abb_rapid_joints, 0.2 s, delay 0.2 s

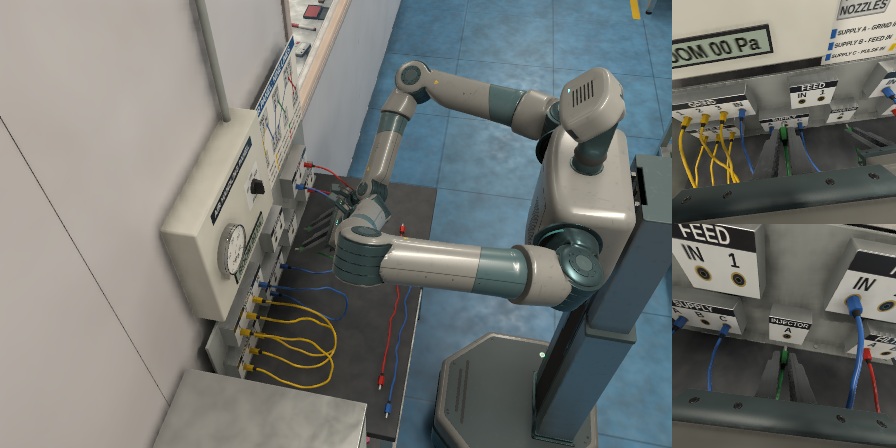R joints 89 25 -124 103 28 -60 -72, 730 -120 102, 70 2 -72, 3 -100 0, 16. L joints 108 18 -126 115 44 -67 -64, 692 68 240, 70 1 -71, 1 -100 0, 16. Torso joints 787. Base. Camera 325 1038 1515, 18 -63 -75, -97 -23 -4
T_ROB_R: MoveAbsJ [89.4,24.8,-124.2,103.0,27.8,-60.1,-71.7], vmax, fine, tool0;
T_ROB_R: g_MoveTo 15.6;
T_ROB_L: MoveAbsJ [107.9,18.2,-125.9,114.9,44.2,-67.0,-64.5], vmax, fine, tool0;
T_ROB_L: g_MoveTo 15.5;
Set_torso [787.0];
Set_base [0.0,0.0,0.0];

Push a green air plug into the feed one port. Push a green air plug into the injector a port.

T_ROB_R: MoveAbsJ [87.0,23.4,-124.1,96.6,27.2,-56.2,-72.9], vmax, fine, tool0;
T_ROB_R: g_MoveTo 0.0;
T_ROB_L: MoveAbsJ [108.0,18.2,-125.9,114.9,44.2,-67.0,-64.5], vmax, fine, tool0;
T_ROB_L: g_MoveTo 0.0;
Set_base [0.0,-0.1,0.0];
